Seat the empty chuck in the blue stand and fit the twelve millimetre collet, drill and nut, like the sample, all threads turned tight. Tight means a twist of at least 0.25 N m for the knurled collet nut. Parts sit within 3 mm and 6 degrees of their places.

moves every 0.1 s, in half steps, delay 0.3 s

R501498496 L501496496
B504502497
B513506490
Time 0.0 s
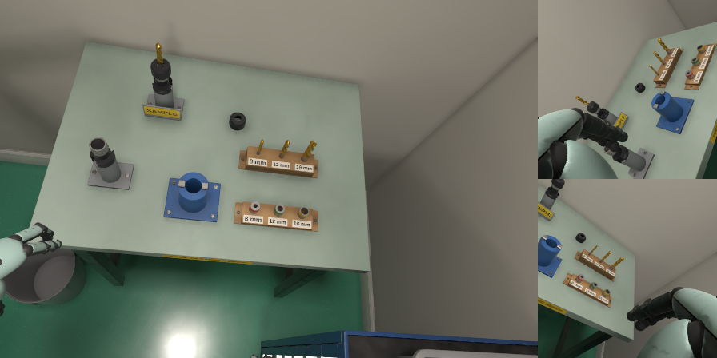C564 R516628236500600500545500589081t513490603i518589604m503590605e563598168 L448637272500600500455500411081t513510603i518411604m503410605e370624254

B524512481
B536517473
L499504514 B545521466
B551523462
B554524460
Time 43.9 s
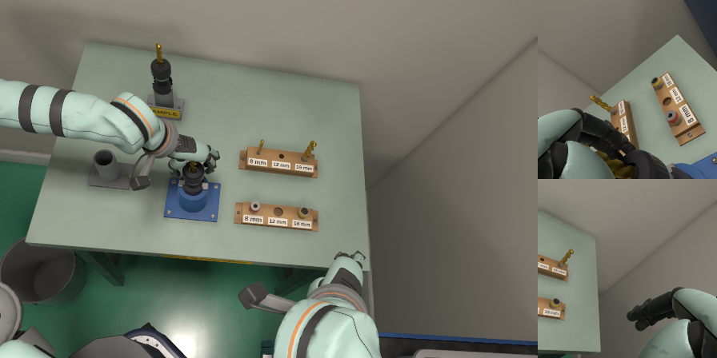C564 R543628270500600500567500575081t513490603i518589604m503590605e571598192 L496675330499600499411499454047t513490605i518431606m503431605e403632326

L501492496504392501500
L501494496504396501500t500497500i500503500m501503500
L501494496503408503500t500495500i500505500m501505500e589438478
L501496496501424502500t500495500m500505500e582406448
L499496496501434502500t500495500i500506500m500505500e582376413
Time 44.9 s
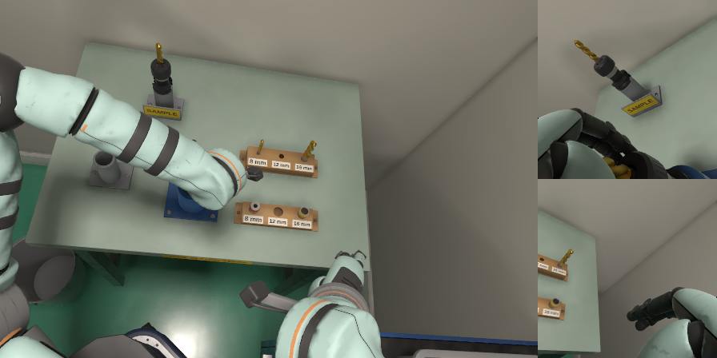C564 R544629270500600500566500575081t513490603i518589604m503590605e571599192 L497675330500600500552500414038t512486605i518435606m503435605e441599313

L499496498502536500500
L499496498500582500500t502479495i500513497
L496496499498602500500
L496496499500606500500
L498496500500608498500
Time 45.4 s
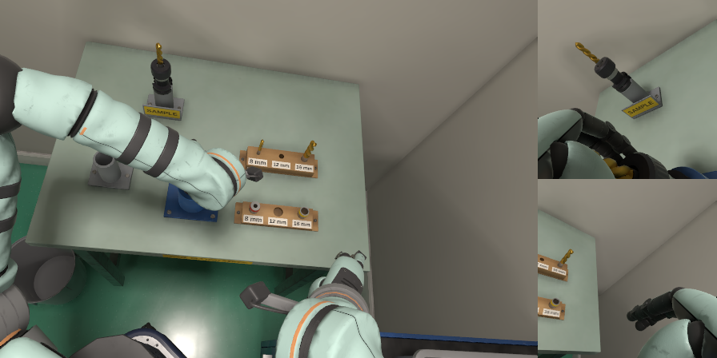C564 R544629270500600500566500575081t513490603i518589604m503590605e571599192 L497675330500600500541500409035t513485604i518437605m503437605e438600314

L498496500500608498500
L498496500500606500500
L498496500498608500500
L498496500498608500500
L498496500499606498500
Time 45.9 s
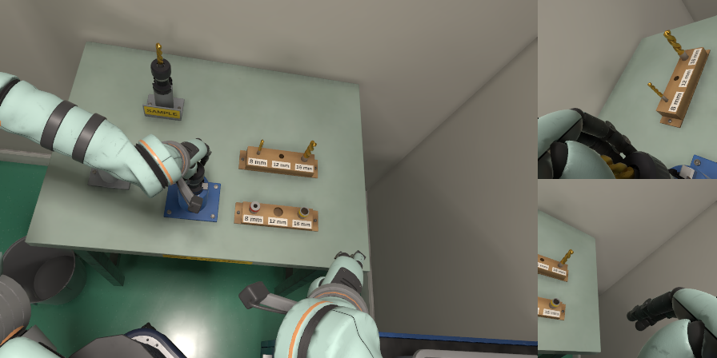C564 R543628270500600500566500575081t513490603i518589604m503590605e571599192 L496675330499600500444500417035t514485604i518437605m503438605e410617323

L498496500499606498500
L500496500498608500500t499480495
L502498500498608500500e555516527
L502498499496604499500t499483497i499513498m501505499
L500496498498572500500t499493499i500505499m500502499
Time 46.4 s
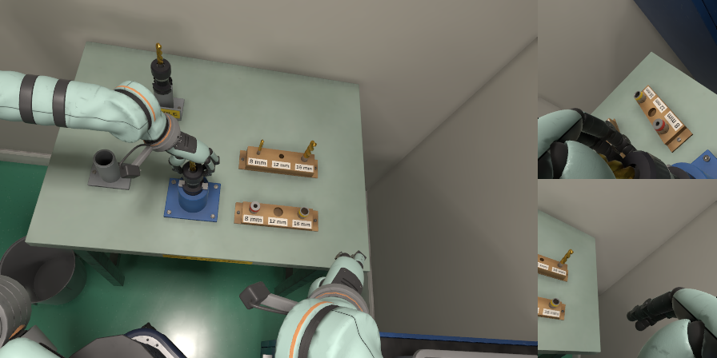C564 R543628270500600500566500575081t513490603i518589604m503590605e571599192 L496675331499600501400499506035t514484604i518436605m503437605e401626323

L501496496t500501500i501500500m499500500
L499496496498470501500t500501500i500499500m500499500
L499496498498420501500t500502500i500499500m500499500e457486482
L499496498500396500500t500502500i499498500m500498500
L499496496500392500500t500504500i500497500m500496500
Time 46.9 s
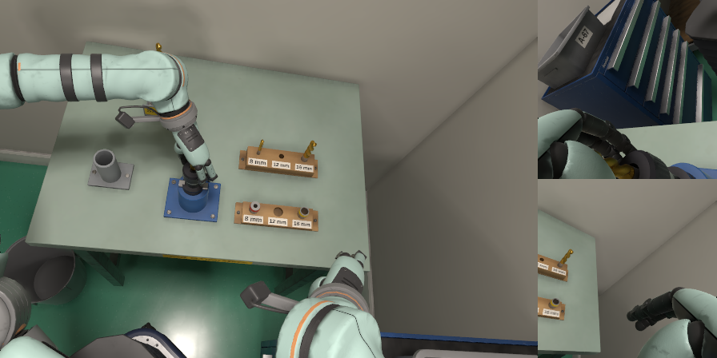C564 R543629270500600500566500575081t513490603i518589604m503590605e571599192 L496675331500600501427500568037t514485604i519434605m502436605e410629328

L501496496498392500500i500497500
L503496497500392498500m500498500
L503498497500390498500i499501500e523468497
L501496496500390498500
L501494494502390499500t499501500m501500500
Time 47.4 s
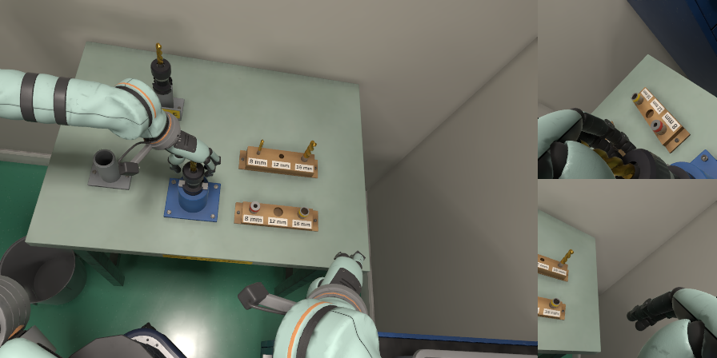C564 R543628270500600500566500575081t513490603i518589604m503590605e571599192 L496675331499600500403499478045t514489604i519430605m503432605e401624322

L503496497502390500500
L502496499502390500500e608436486
L500496498502390500500t500498500i500502500m500502500
L499496498501390502500t500495500i500505500m500505500
L499496496501394502500t500495500i500505500
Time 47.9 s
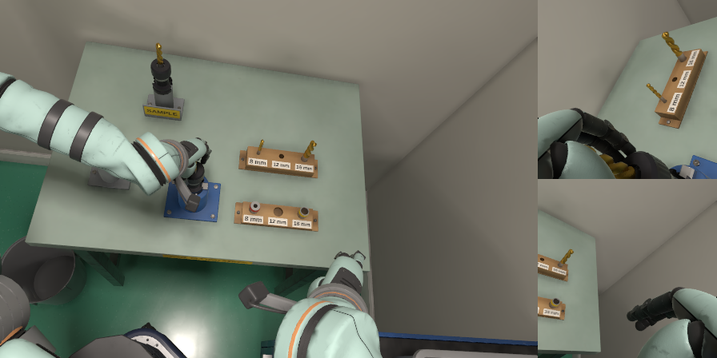C564 R543629270500600500566500575081t513490603i518589604m503590605e571598192 L496675331500600499471499404046t513490604i518432605m504432605e420611322

L499494496503428503500t500495500i500505500m500505500
L499494498504472501500t500501500i500505500m500505500
L498496500502494500500t500498500i500503500m500501500
Lt501489499i500507499m500503499
L499496498500502500500t502480496i499510497m500505498
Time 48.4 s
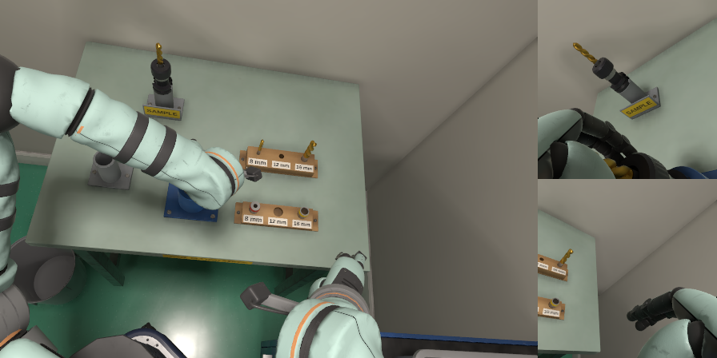C564 R544629270500600500566500575081t513490603i518589604m503590605e571598192 L497675331500600500551500414038t513487605i518436606m504436605e441600313

L499498498500536500500t501483497i499509498
L499498498500582502500t501486498i499508499m500504499
L497498497500602500500i500509499
L496498499498606500500t500484497i500511498m500506499
L498498500498608500500t500482496i500513497m501506498
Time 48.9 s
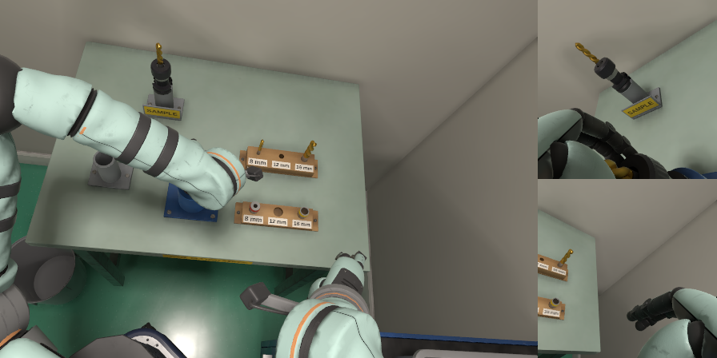C564 R544629270500600500566500575081t513490603i518589604m503590605e571599192 L497675331500600500533500406035t513485604i517437605m503437605e433603317

L499498498500608498500t499481495
L499498498500606498500
L498498500498608500500
L498498500498608500500
L498496500499608498500
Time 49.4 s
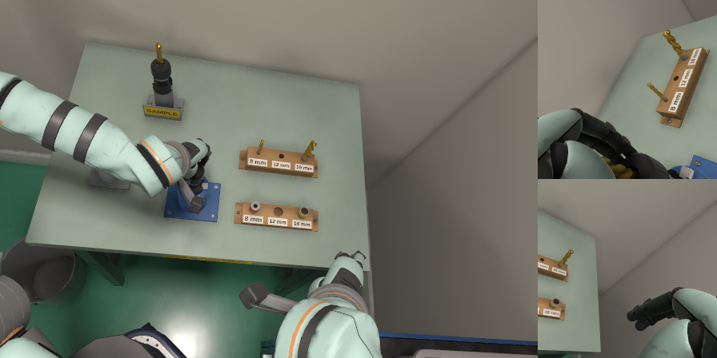C564 R543629270500600500566500575081t513490603i518589604m503590605e571599192 L497675330499600500436500423035t513485604i518437605m504437605e406620323

L500496500498606500500
L500496500498606500500e533510518
L500496500498608500500
L500496498498606500500t499485497i499512498m500506499
L502496499498572500500t500494499i500505499m500503499
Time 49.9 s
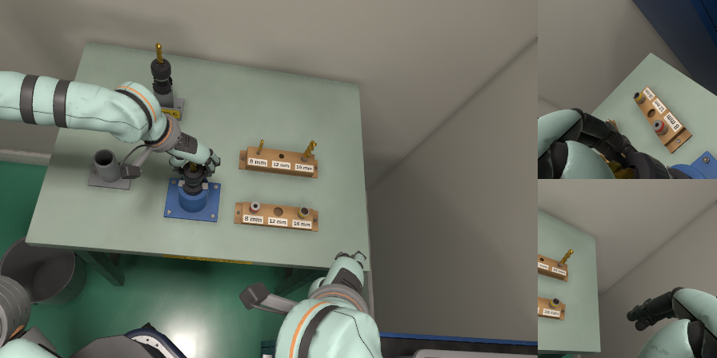C564 R543628270500600500566500575081t513490603i518589604m503590605e571599192 L496675330499600501400499506035t513484604i518437605m504437605e401626324

Lt500501500i500499500m500499500
L499496498500470502500i500499500
L499496498500420502500t499501500i500498500m500498500
L499496498500396500500t499502500i500498500m500498500
L499496498500390498500t500504500i500497500m500496500
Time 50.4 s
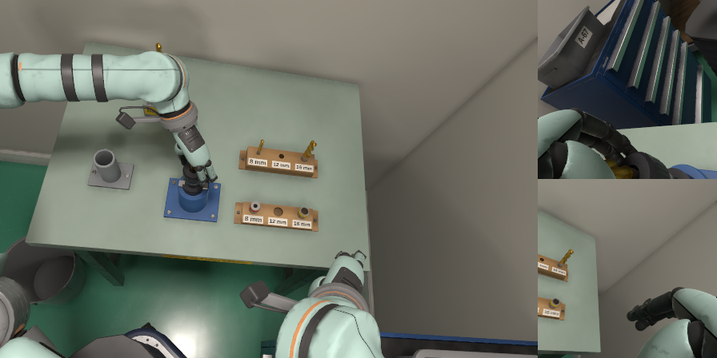C564 R543629270500600500566500575081t513490603i518589604m503590605e571598192 L496675331500600501430500571037t514486604i518436605m504436605e412629328

L501496496500392498500e478474480
L501498494499392498500t500503500m500499500
L501496494500392498500
L503496497500390498500
L502496499500390498500
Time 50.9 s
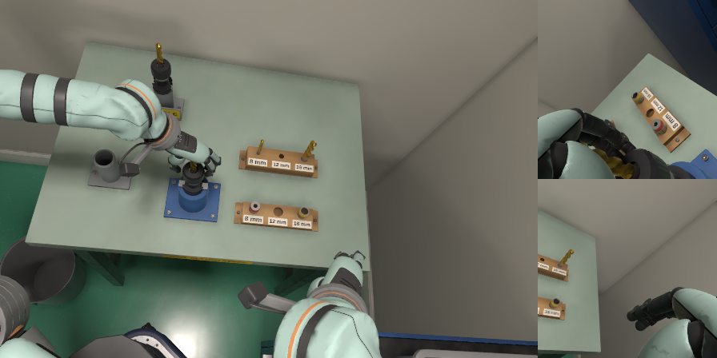C564 R543628270500600500566500575081t513490603i518589604m503590605e571598192 L496675331499600501401499487045t513489604i518431605m504432605e401624323

L502496499502390500500e596440496
L501496496502390500500
L500494498504390501500t499497500i499502500m500501500
L500496498501392502500t499494500i499505500m500505500
L499496498501394502500
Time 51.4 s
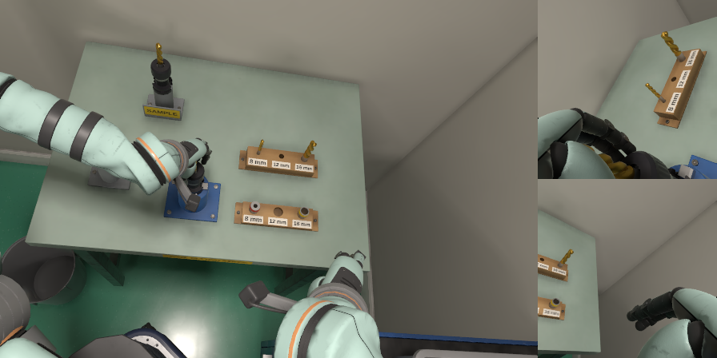C564 R543629270500600500566500575081t513490603i518589604m503590605e571599192 L496676331501600499471499404046t513490604i518431605m504432605e420610321

L499494498503426503500t500495500i500505500m500505500
Lt501501500i500505500m500505500
L498496500500494500500t501498500i500502500m500501500
Lt501490499i500507499m500503499
L499496498502502500500t502481496i500511497m500505498
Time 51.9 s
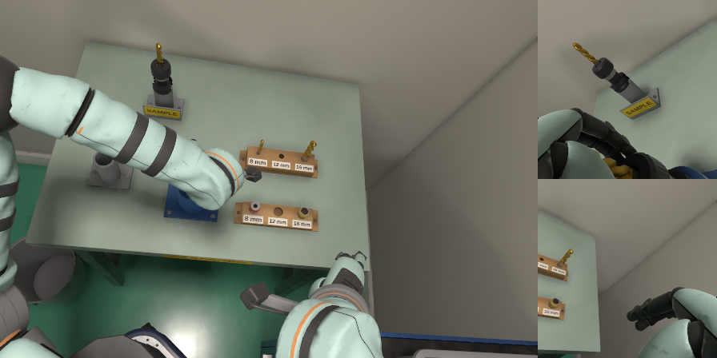C564 R544629270500600500566500575081t513490603i518589604m503590605e571599192 L497675330500600500551500414038t512486604i518435606m504436605e441599313

L499498496502538500500t502478495i500512497m500506498
L499498498500582502500t502478495i499513497m500507498
L498498500498602500500t501480495i499514497m500508498
L498498500498606500500
L498496500500606500500
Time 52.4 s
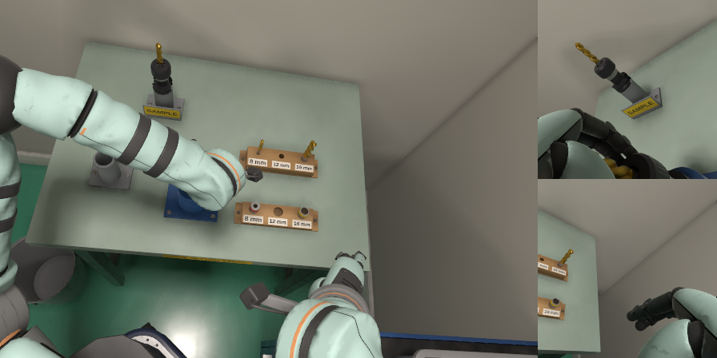C564 R544629270500600500566500575081t513490603i518589604m503590605e571599192 L497675330500600501541501409035t513485604i518437605m503437605e438600314

L499498498500608498500
L499498498499608498500
L497496497498608500500
L499498498498608500500
L498498500499608498500t499480495
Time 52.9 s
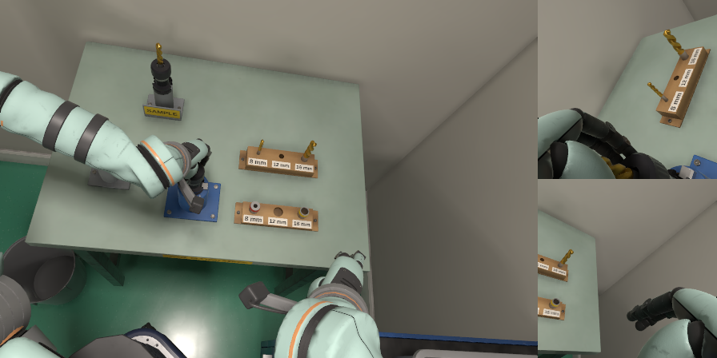C564 R543629270500600500566500575081t513490603i518589604m503590605e571599192 L497675330499600500436500423035t513485604i518437605m503438605e406620323

L498496500499606498500
L500496500498606500500e533510518
L500498500498606500500
L500498498498604500500t499483497i500512498m501506499
L500496498498572500500t499493499i500505499m500503499
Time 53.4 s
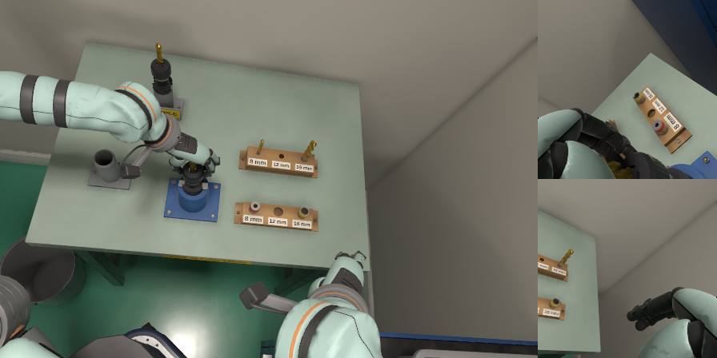C564 R543628270500600500566500575081t513490603i518589604m503590605e571599192 L496675330499600501400499506035t513484604i518437605m503437605e401626323

Lt500501500i500499500m499500500
L500498498500470502500m500499500
L500498498500420502500t500502500i500499500m500498500
L499496498500398500500t500502500i499499500m500497500
L499494498500392498500t500505500i499496500m500496500e459476474
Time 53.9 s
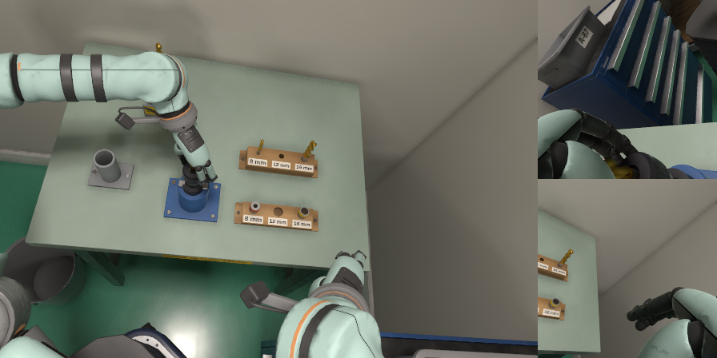C564 R543629270500600500566500575081t513490603i518589604m503590605e571599192 L496675331501600501429500571037t513485604i518436605m503436605e411629328

L499496496499392498500t500504500
L501496494499392498500t500502500i500497500
L503496497500390500500i501500500m501499500
L503496497500390500500i500501500
L503496497502392499500i500501500
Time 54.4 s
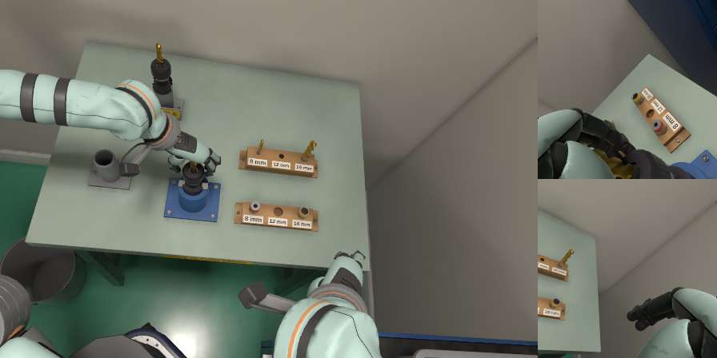C564 R543628270500600500566500575081t513490603i518589604m503590605e571599192 L496676331499600500401499488045t513490604i517431605m503432605e400624322

L500496498502390500500e595444498
L500496498502390500500
L501496496504390501500t500498500i500502500m500502500e616430470
L501496496501392502500t500495500i500505500m500505500
L500494498501394502500t500495500i500505500
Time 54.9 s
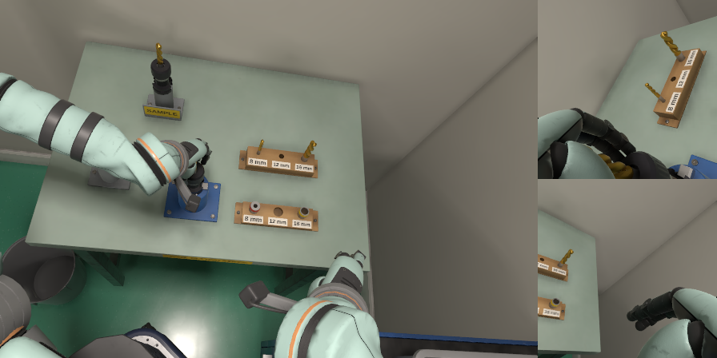C564 R543628270500600500567500575081t513490603i518589604m503590605e571598192 L496676331500600498471499404046t513490604i518431605m504431605e420610321

L499494498503428503500t500495500i500505500m500505500
L499494498501470502500t500496500i500501500m499500500
Lt500498500i500502500m500501500
Lt501491499i499507499m500504499
L497496497502500500500t502483496i499512497m500506498
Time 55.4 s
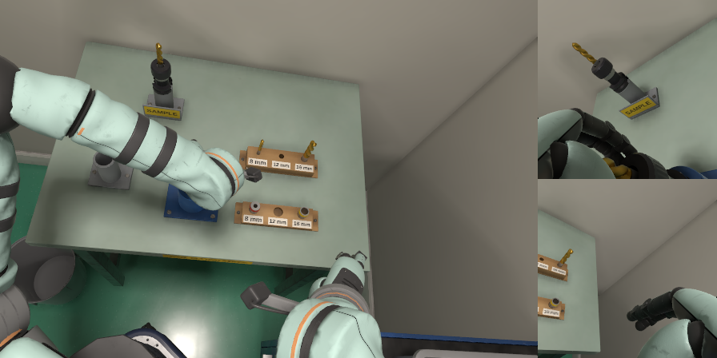C564 R544629270500600500566500575081t513490603i518589604m503590605e571599192 L497675330500600500549500413038t513486604i518435606m504435605e440599313

Lt502480495i499514497m500507498
L499496498500504500500t502479495i499515497m500507498
L499498498500538500500
L499498498500580500500
L496496499498602500500
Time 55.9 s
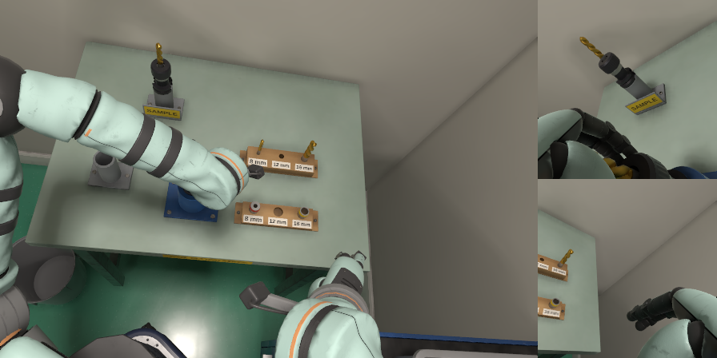C564 R543629270500600500566500575081t513490603i518589604m503590605e571599192 L497675330500600500552500414035t513484604i518437605m503437605e441599312

L496498499498606500500
L498498500500606500500
L498498500500608500500
L498498500500608498500t499480495m501506499
L498498500499608498500
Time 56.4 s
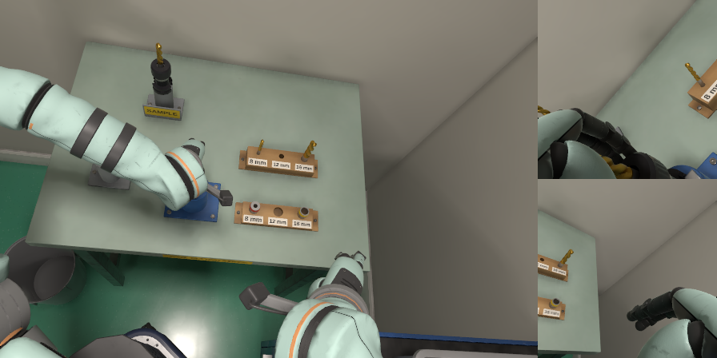C564 R543628270500600500566500575081t513490603i518589604m503590605e571599192 L497675330499600500483500402035t514484604i517437605m503437605e422609321

L498498500498608500500
L498498500498608500500
L498498500498606500500
L500498500498606500500e530514519
L500496500498608500500
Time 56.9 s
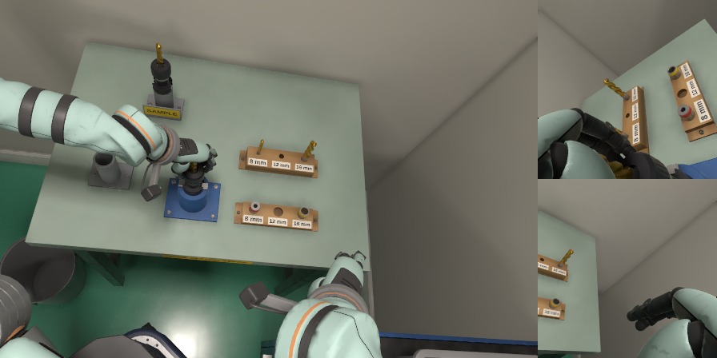C564 R543628270500600500566500575081t513490603i518589604m503590605e571599192 L496675330499600501406499465035t514484604i518437605m503437605e401623322

L500496500498606500500t498483496i500513497
L500498500498572500500t499493499i500506499m500503499
L500498498498526500500t500501500i500499500m500499500
L500496498500470500500t500501500
L500496498500420502500t500501500i499498500m500498500e455486481
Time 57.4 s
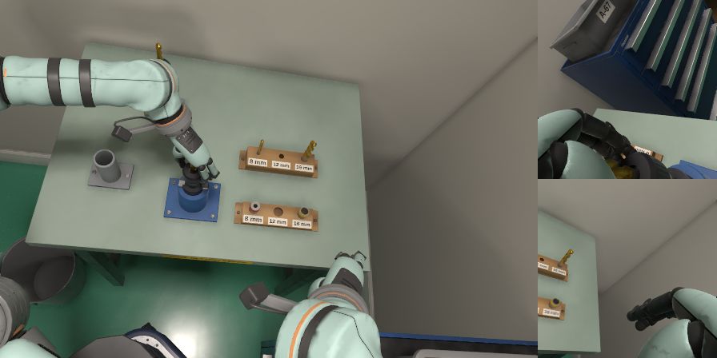C564 R543629270500600500566500575081t513490603i518589604m503590605e571599192 L496675331500600501426499567035t514484604i518436606m503437605e411629328

L499496498500396500500t500502500i499498500m500498500
L499496498500392498500t500504500i500496500m500496500
L499496496500392498500
L501496494500392498500t499503500i500499500e501472488
L503496495500392498500t499501500
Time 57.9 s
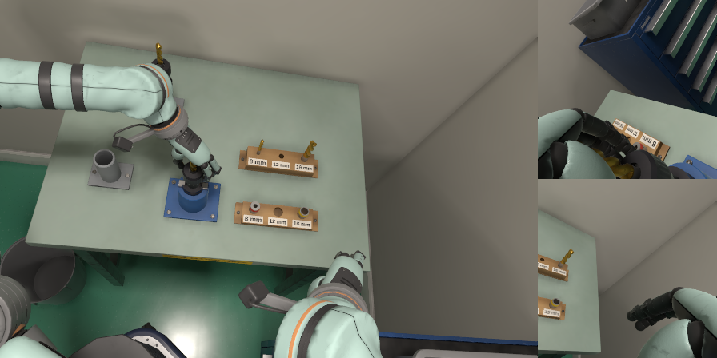C564 R543628270500600500566500575081t513490603i518589604m503590605e571599192 L496676331499600501402499518041t514487604i517433606m503434605e401626324

L503496497500390498500
L502496499500390500500
L500496498500390500500
L501496496502390500500e608434485
L500496498504390501500t500498500i500501500m500502500
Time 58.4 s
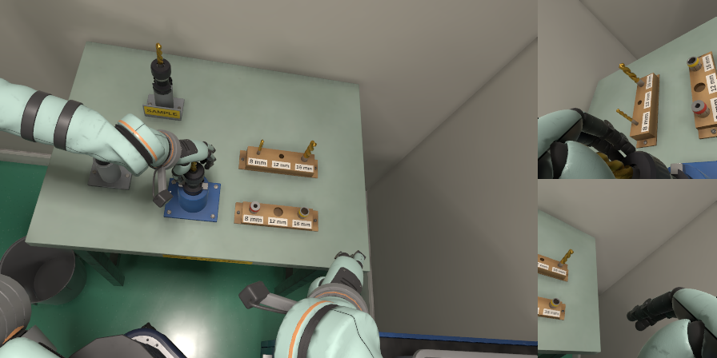C564 R543628270500600500566500575081t513490603i518589604m503590605e571599192 L496676330500600499434499425046t513490604i517431606m503432605e410617323

L500494498503392503500t500495500i500505500m500505500
L499494498501394502500t500495500
L499494498501428502500t500495500i500505500m500505500
L499496498501472502500t500501500i500506500m500505500
L498496500502494500500t500496499i500504499m500502499
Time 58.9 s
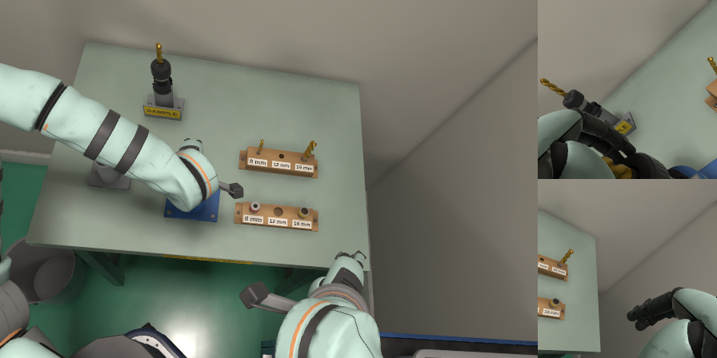C564 R543629270500600500566500575081t513490603i518589604m503590605e571599192 L496676330501600499531499405041t513487605i517434606m503435605e438601315

Lt501487498i500508498m501504499
L499496496500502500500t502478495i500512497m501505498
L499498496500536500500
L499498498500580500500t502479495i499514497m500507498
L498496500500602500500m500508498
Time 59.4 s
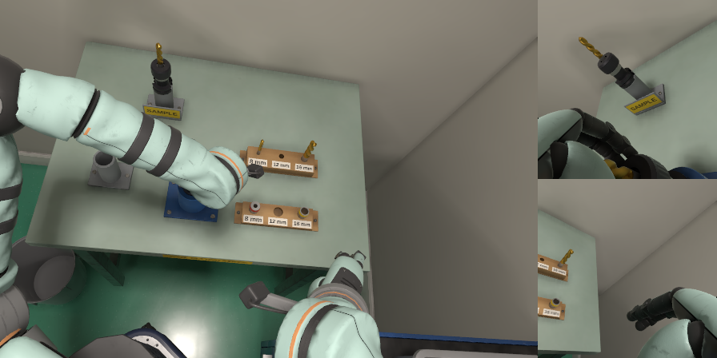C564 R543629270500600500566500575081t513490603i518589604m503590605e571599192 L496675331500600500552500414037t512487604i518437605m503437605e441599313

L498496500500606500500
L498498500500608500500
L499498498500608500500
L499498498498606500500
L499498498498608500500
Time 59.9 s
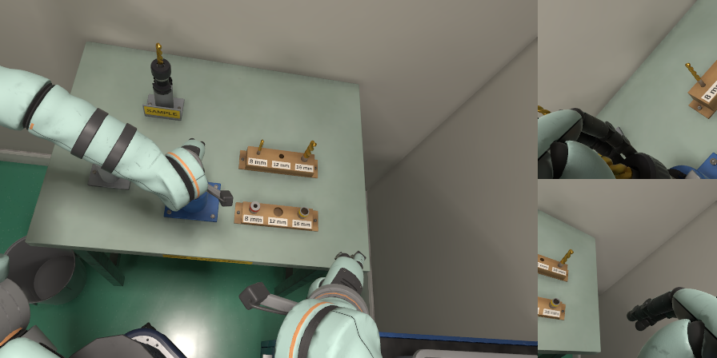C564 R543628270500600500566500575081t513490603i518589604m503590605e571599192 L497676330499600500472500404035t514485604i517437605m503438605e416613322

L499498498499608498500
L499498498499606498500
L498496500498606500500
L500496500498608500500e532516520
L500498498496608499500
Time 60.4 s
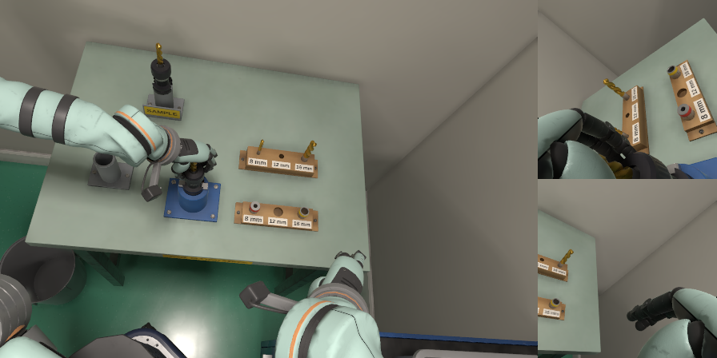C564 R543629270500600500566500575081t513490603i518589604m503590605e571599192 L496676330499600501406499466035t514484604i517437605m503438605e401623322

L500498498496604501500t499483497i500512498m500506499
L500496498498572500500t499493499i500505499m500503499
Lt500501500i500499500m500499500
L499498498500470502500t500501500e487490493
L499498498500418502500t500502500i500499500m500498500
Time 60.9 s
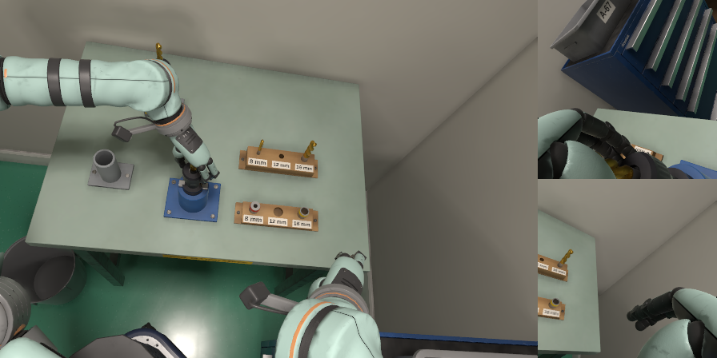C564 R543629270500600500566500575081t513490603i518589604m503590605e571599192 L496676331500600501426500567035t515484604i518436605m503438605e411629328

L499496498500396500500t500502500i500498500m500498500
L499494496500392498500t500504500i500496500m500496500
L501496496499392498500
L503496497499392498500e502474490
L503496497500390500500t499501500i500501500
